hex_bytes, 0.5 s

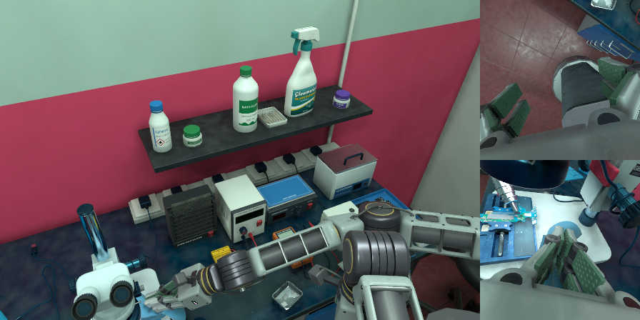R -201 818 469, -85 52 -4, -5 -1 100, 2. L 192 649 308, 0 100 0, 34 0 94, 112. Camera 882, 0 62 78, 100 -1 0

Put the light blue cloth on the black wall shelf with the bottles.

7F47F381F800800800F63800800800800800800000
